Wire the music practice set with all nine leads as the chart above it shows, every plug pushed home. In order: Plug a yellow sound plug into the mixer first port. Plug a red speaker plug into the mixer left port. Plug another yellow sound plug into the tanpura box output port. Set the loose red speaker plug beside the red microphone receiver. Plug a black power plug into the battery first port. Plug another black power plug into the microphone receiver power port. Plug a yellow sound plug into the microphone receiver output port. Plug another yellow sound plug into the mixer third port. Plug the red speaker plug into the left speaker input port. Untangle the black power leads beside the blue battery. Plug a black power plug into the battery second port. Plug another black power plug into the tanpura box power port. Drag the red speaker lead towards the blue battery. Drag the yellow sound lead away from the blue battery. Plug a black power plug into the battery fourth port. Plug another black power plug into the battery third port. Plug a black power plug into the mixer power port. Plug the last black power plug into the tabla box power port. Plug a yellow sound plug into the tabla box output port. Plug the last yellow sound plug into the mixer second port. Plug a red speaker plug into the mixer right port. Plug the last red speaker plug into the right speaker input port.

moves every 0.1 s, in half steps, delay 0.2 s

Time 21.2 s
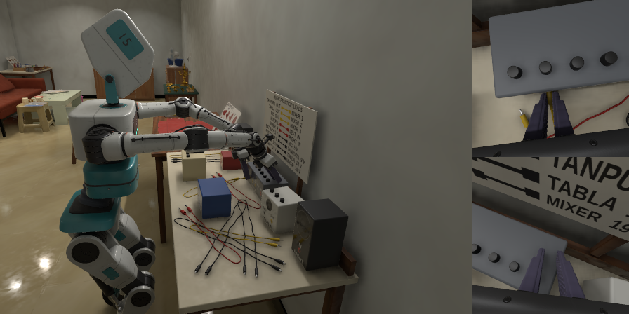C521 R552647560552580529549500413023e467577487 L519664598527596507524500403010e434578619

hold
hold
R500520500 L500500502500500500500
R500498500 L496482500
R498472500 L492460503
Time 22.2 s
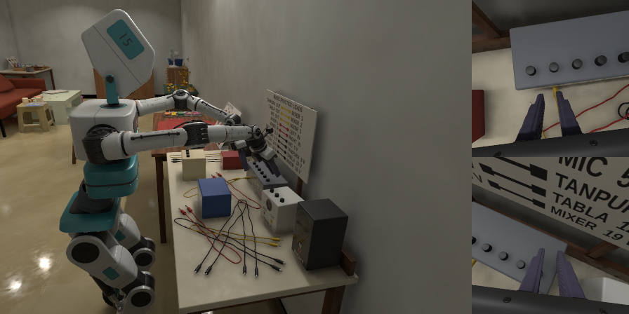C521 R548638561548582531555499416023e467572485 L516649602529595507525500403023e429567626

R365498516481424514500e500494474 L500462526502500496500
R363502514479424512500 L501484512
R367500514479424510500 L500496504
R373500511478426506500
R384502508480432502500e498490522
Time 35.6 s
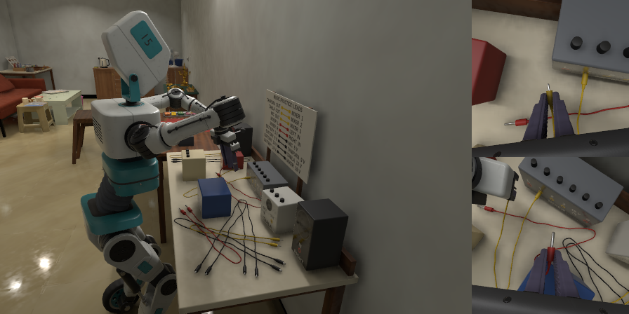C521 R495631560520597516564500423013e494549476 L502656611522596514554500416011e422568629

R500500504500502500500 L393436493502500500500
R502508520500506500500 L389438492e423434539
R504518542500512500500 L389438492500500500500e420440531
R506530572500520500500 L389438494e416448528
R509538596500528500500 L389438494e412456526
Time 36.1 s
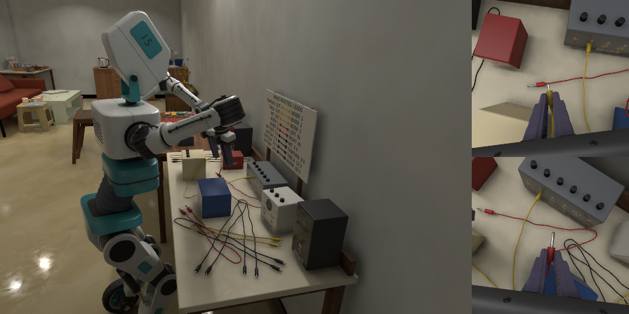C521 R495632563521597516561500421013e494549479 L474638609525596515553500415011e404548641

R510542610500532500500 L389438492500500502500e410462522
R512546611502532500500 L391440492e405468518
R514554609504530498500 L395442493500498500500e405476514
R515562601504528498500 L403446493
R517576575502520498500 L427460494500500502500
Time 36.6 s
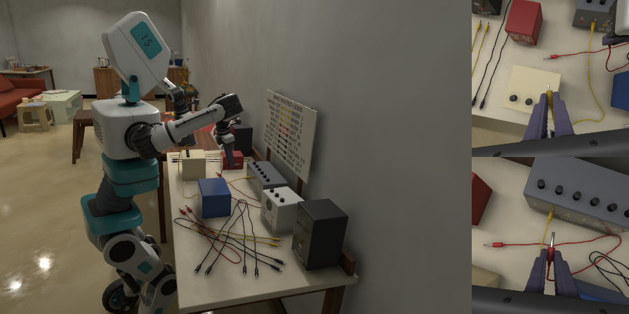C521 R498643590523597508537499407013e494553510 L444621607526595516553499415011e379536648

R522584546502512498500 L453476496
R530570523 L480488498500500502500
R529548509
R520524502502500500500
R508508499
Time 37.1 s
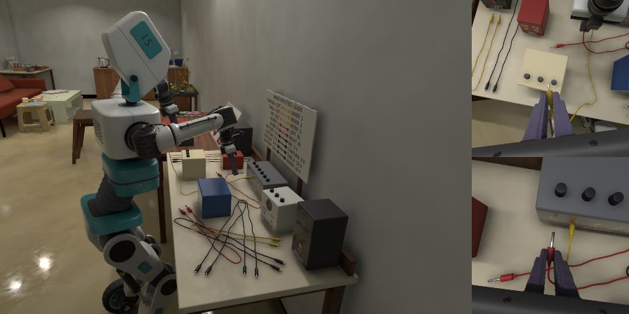C521 R504662605525597506524499403013e489569531 L430613606526595516553500415011e363535650

R502500500
hold
R500500502
R505500508500500498500
R509498513
R513498513502500498500e493500513
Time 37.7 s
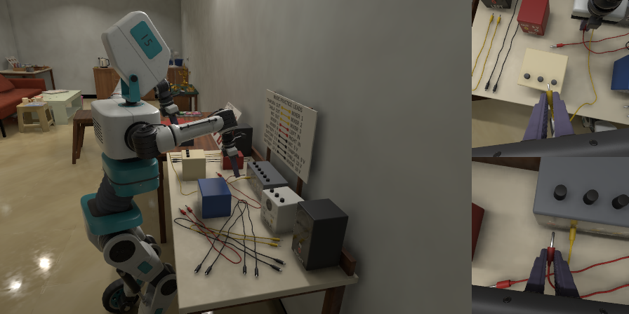C521 R505665605525597506524500403013e489571531 L430613606526595516553500415011e363535650

R515500509
R516500505
R514500503
R508500501
hold
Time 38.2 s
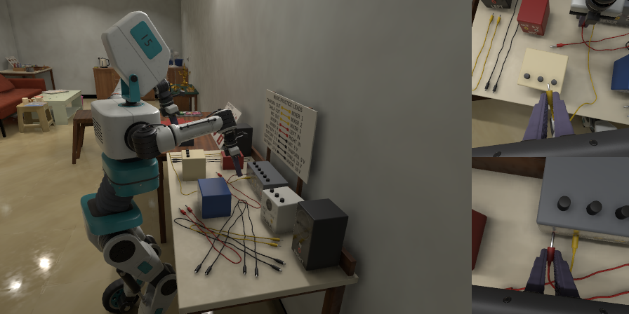C521 R509664608527596507524500403013e488572533 L430613606526595516553500415011e363535650

hold
R512498503500500498500
R521500506500500496500
R521498506500500498500
R523498506500500502500
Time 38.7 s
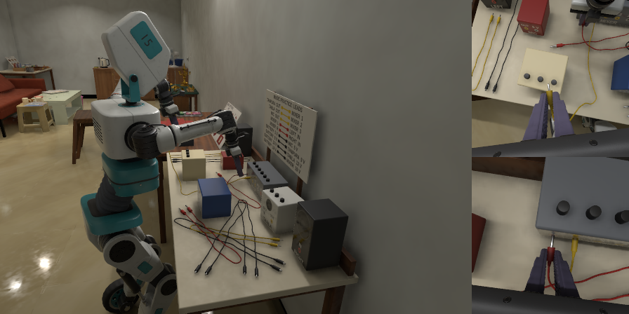C521 R511664608526596507524500403014e488573533 L430613606526595516553500415011e363535650

R514498505502500500500 L500500500
R510500503
R510500503501498494500
hold
hold
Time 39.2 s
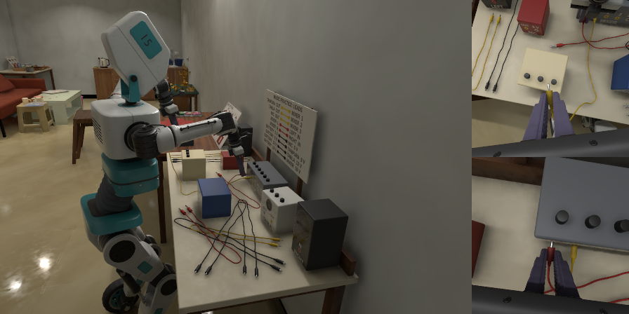C521 R513664609526596506524500403013e488575534 L430613606526595516553500415011e363535650

R514500505
R518500504
R523500506502500498500
R525500506500500500500
R522500504502500498500
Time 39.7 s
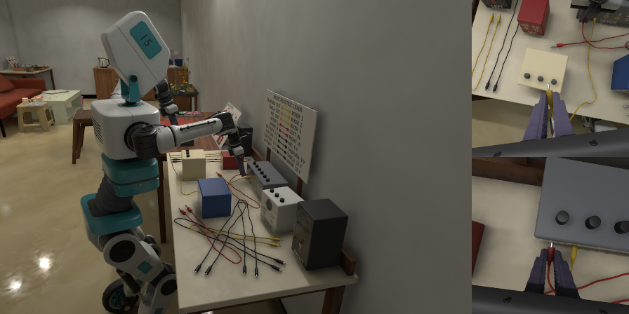C521 R513664609526596506525500403013e488575534 L430613606526595516553500416011e363535650

hold
R512500501502500496500
hold
hold
R512500503502500496500
hold
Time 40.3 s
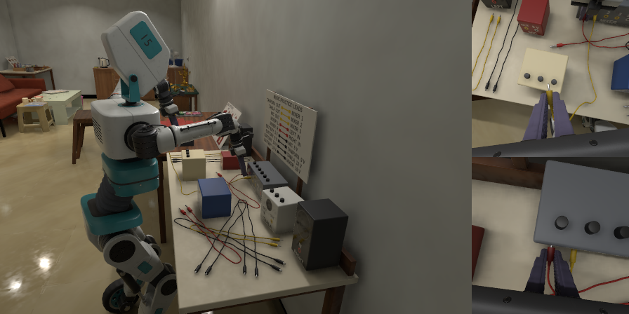C521 R515664609526596507524500403013e488576534 L430613606526595516553500415011e363535650

R516500505
R518500504500500500500
R518500504500500498500
hold
R512502503501498494500
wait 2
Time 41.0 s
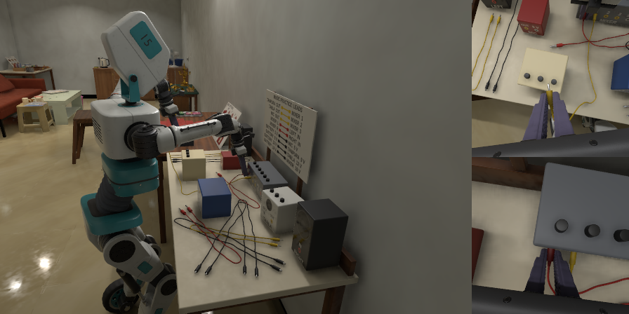C521 R516664610525597506524499403013e487577535 L430613606526595516553500415011e363535650

R504500500502500498500
R498500498502500500500
R496500498
hold
R496500498
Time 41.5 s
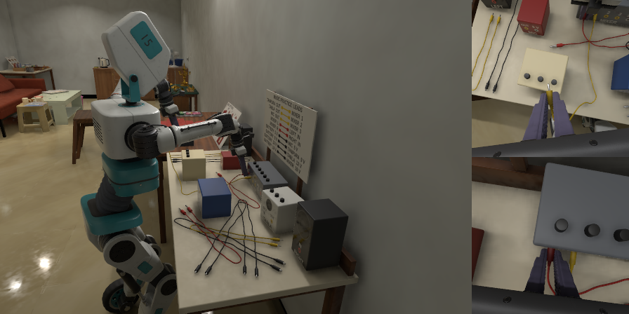C521 R516664610526596507524500403013e488576534 L430613607526595516553500415011e363535650

hold
hold
R496500498498500500512
hold
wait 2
R496490498 L507508493500506500500
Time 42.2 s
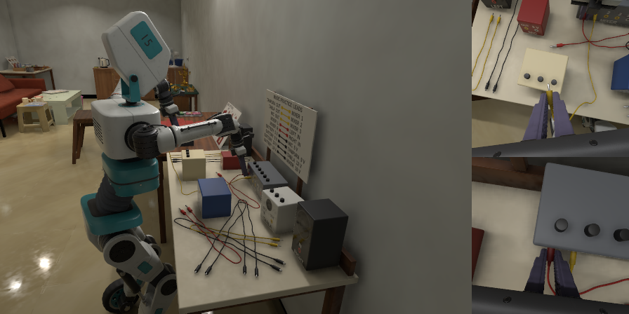C521 R516665610526596506524500403024e488576535 L430613606526595516553500416011e363535650

R490470497e501472490 L518522480500520502500
R485444487e504450482 L535540463500536502500
R484422473502500496500 L553558445498554502500
R486410461501500494500 L563570436498564504500e590530496
R490410453501500494500 L562572434498566504500e591536490
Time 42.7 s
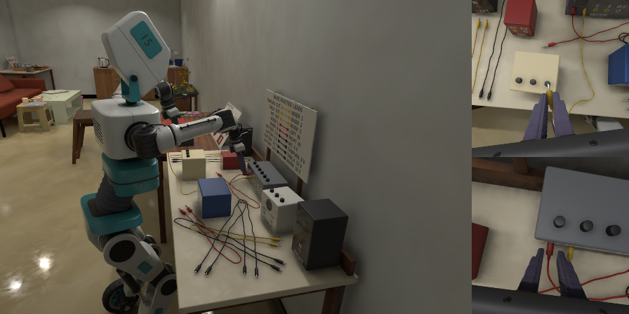C521 R514658608526596506525500403025e488570533 L434618602527595513540501409011e369535650

R492424457501500494500 L551560445498558502500e576536491
R495448468499500494500 L537540463498540500500
R496474482 L520522480498522500500
R499490492 L509510493
L502502498
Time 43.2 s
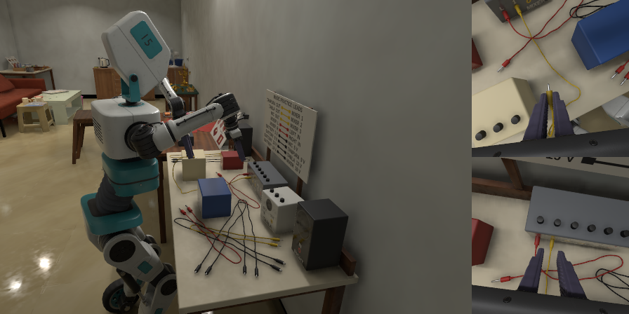C521 R511637598533594509525500403025e490554519 L448634587525597497489500401011e391544648

hold
R500502500500500500500
B499500504
R500500500 B495500516
B489500533
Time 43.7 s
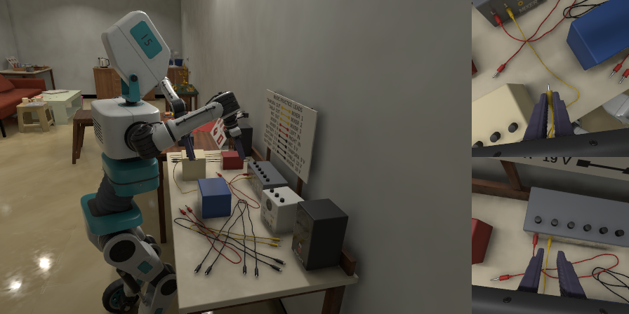C521 R511635597533594508525500403025e491553518 L449636586525597496485500401011e393545648

R496498502 B483499549
R496498502 L496500500 B480499559
L498500500 B478499564
R500500502 B479499564
B481499559
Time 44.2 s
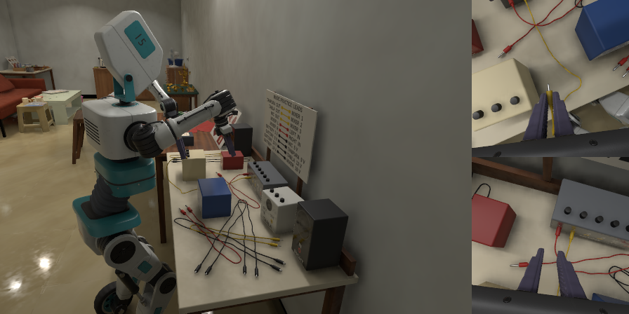C521 R492635613531594513540500408025e484553534 L433636592526597500502500400011e363545642

L500500500 B484499549
B489499534
R502500498 B495499516
R506502497 L504500500
hold
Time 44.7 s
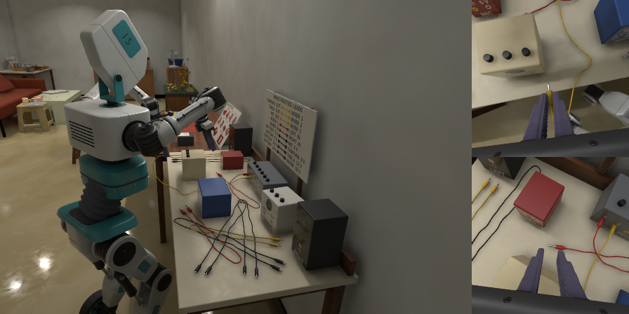C521 R469635626529594519556500417025e477553546 L415635595526597505519500402011e341545634

hold
hold
hold
hold
R483502491505492512500 L499518512
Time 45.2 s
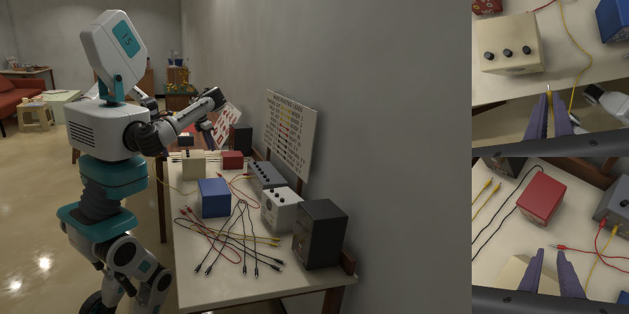C521 R470636626528594519556500417025e477553545 L415635595525597505520500402011e341545633

R464502481510484525500 L496540526
R447502469514474539500 L496564541500502500500
R434502462516468547500 L496584551
R445498467514474541500 L504592548e508550519
R462498477508484527500 L512586539502502500500e519544512
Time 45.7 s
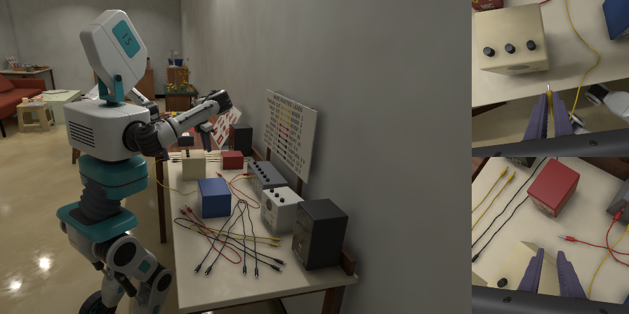C521 R462636622509596527564515425025e486555536 L414644600525597504519500402011e340550636

R479498490503492514500 L522564524
L527540512
R500500500 L518516504
L506504501
hold
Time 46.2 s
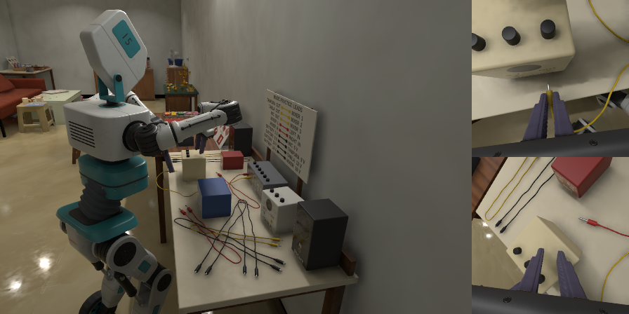C521 R453635617484593534568535436025e494562525 L419664609525597504518500402011e346563639

hold
R500514500 L512498497500498498500
R500528500 L524498496500498496500
R500532500e500508504 L524500498500498498500
R500528500e500506504 L520500500
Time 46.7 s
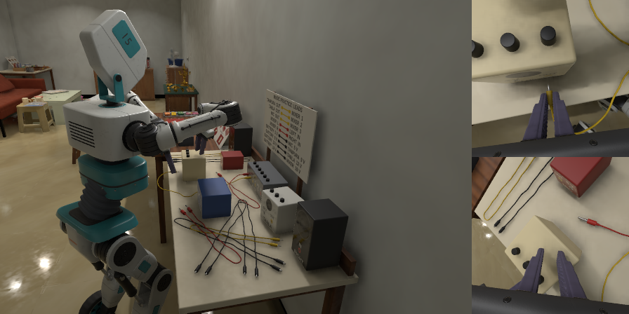C521 R453638617484593534568535436025e494562526 L421664608526596505519500402011e346563639

R500530500e500508504 L516500505
L515502507
L512502505
hold
hold
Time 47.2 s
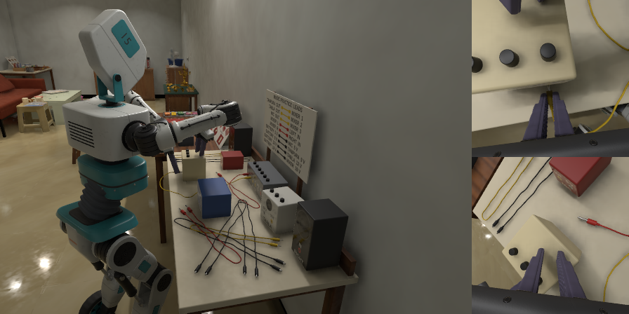C521 R453639617485593534568535436025e494563526 L425664609526597505520500402011e350564638

R494528499 L518498504500500496500
R490528499 L529500507501500494500
L527500506501502492500
R490530497498498504500 L525500506501502490500
L516500505500500498500
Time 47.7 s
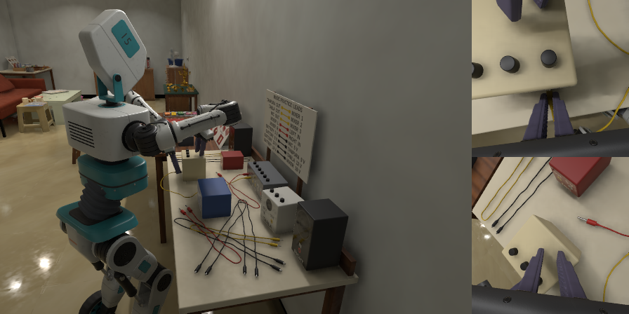C521 R453639617486593535569534436025e493562526 L428664609528596506520500402011e351564638

L516498505499500506500e517492492
L516498505498502502500e513492493
L518500504501500492500
L518500504501500490500
hold
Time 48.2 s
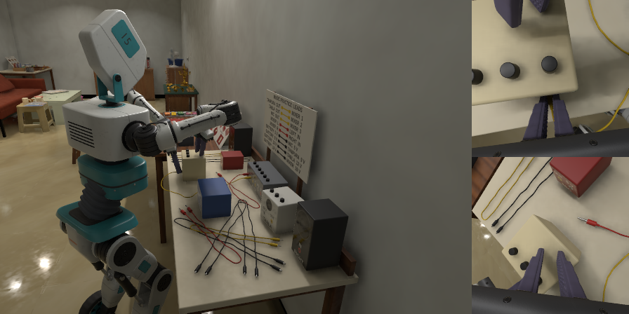C521 R453639617486593535569534437025e493562526 L428664609524597505520500402011e353563637

hold
R494530499 L506500501500500496500
R498530498 L498500500500500498500
L496500498
hold
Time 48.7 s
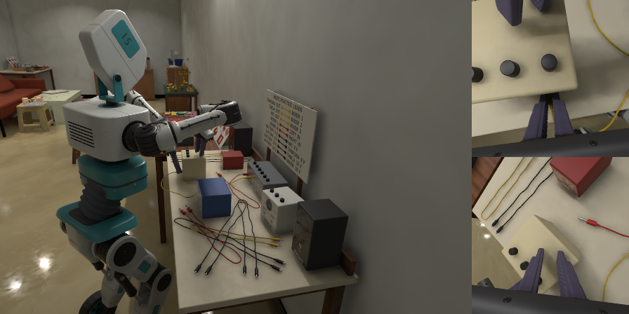C521 R453639617485593534569534437025e494562526 L428664609526596506520501402011e353563637

L496498498498500502500
hold
hold
L496500498498502500512
hold
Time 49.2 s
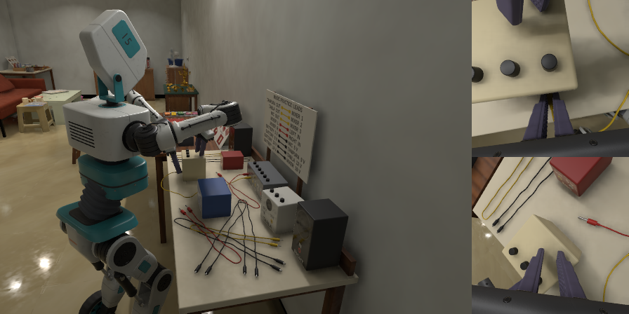C521 R453639617484593534569535436025e494563526 L428664609526596506520500402011e352563637

hold
hold
hold
hold
R498524498 L500498502
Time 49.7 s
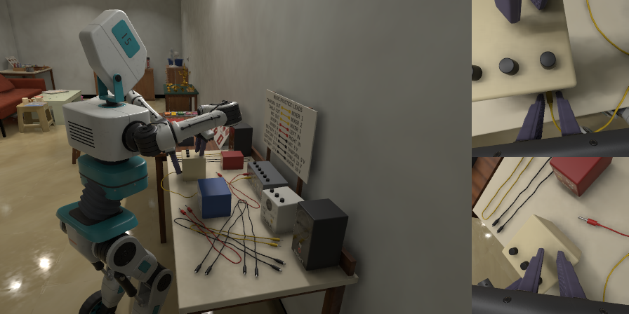C521 R453639617485593534569535436025e494563526 L427664609526596505519500402023e352563638

R498500498 L494482501
R498474498 L488462497
R504454500500492500500 L481440488
R514454501499478494500 L478430476e475456492
R533484505497456488500 L482444476500500502500e487460489
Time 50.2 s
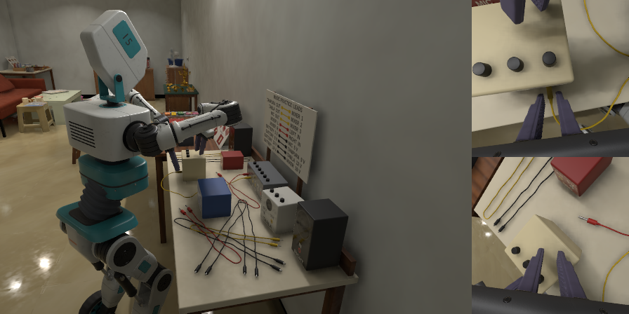C521 R454634616484593533570534438025e494561525 L425656608526596505519500402023e347559638

R549514508496434482500 L488466479
R557534507498422478500e496526522 L495486488
R561540507502418476500e496526520 L498496496
R561542509506418475500e498530518
R561548511510418477500e501532510
